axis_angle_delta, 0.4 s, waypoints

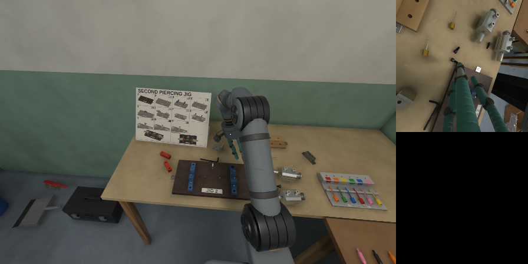R 588 10 76, -17 -37 -91, -32 -85 41, 50. Base. Camera 25 176 711, 75 7 -66, 9 -100 0

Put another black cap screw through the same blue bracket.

position: 1.6 -2.4 -0.6; rotation: -0.17 0.56 0.81 31.1
base: 0.0 0.0 0.0
